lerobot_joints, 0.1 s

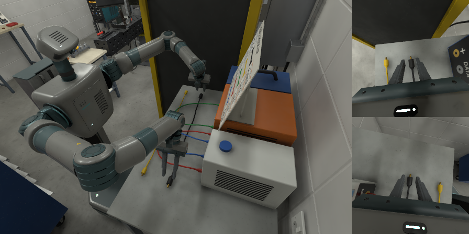R joints 106 17 -111 101 -84 98 -13, 577 -143 78, 2 -47 -88, -100 -4 0, 37. L joints 105 63 -110 109 75 -102 137, 547 516 78, -2 47 -88, 100 4 0, 37. Torso joints 642. Base. Camera 780 -476 820, -29 65 -71, 93 35 -6
{"right_j1.pos": 106.0, "right_j2.pos": 16.7, "right_j3.pos": -111.4, "right_j4.pos": 101.0, "right_j5.pos": -83.7, "right_j6.pos": 98.2, "right_j7.pos": -12.6, "right_grip.pos": 29, "left_j1.pos": 105.1, "left_j2.pos": 62.9, "left_j3.pos": -109.7, "left_j4.pos": 109.4, "left_j5.pos": 75.3, "left_j6.pos": -102.4, "left_j7.pos": 136.5, "left_grip.pos": 29, "t1.pos": 641.7, "forward.pos": 0.0, "left.pos": 0.0, "turn_left.pos": 0.0}

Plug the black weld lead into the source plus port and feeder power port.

{"right_j1.pos": 103.9, "right_j2.pos": 16.3, "right_j3.pos": -112.5, "right_j4.pos": 100.8, "right_j5.pos": -85.6, "right_j6.pos": 96.9, "right_j7.pos": -11.8, "right_grip.pos": 29, "left_j1.pos": 103.1, "left_j2.pos": 62.5, "left_j3.pos": -110.8, "left_j4.pos": 108.7, "left_j5.pos": 74.0, "left_j6.pos": -100.2, "left_j7.pos": 137.7, "left_grip.pos": 29, "t1.pos": 641.7, "forward.pos": 0.0, "left.pos": 0.0, "turn_left.pos": 0.0}
